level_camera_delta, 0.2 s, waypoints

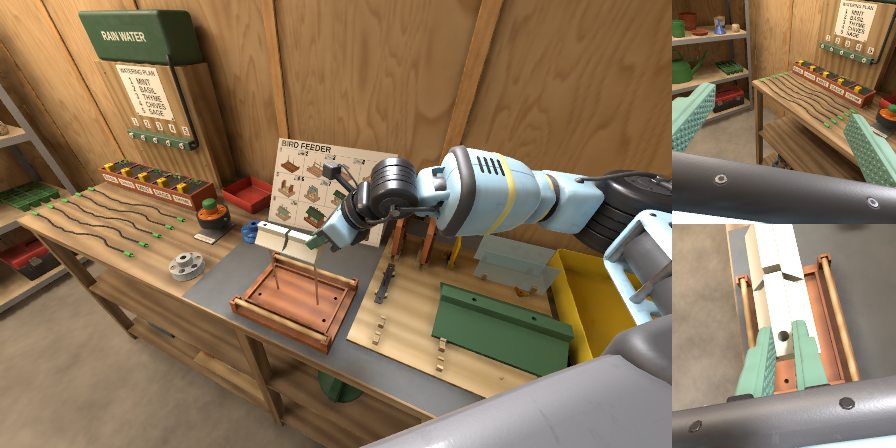R -42 352 398, -62 73 28, 42 0 91, 16. L -610 157 16, -45 9 89, 88 17 44, 110. Base. Head -16 38. Camera 592, 0 62 79, 100 0 0

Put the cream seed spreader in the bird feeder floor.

R500502500500500500484 L500500500 B500500500
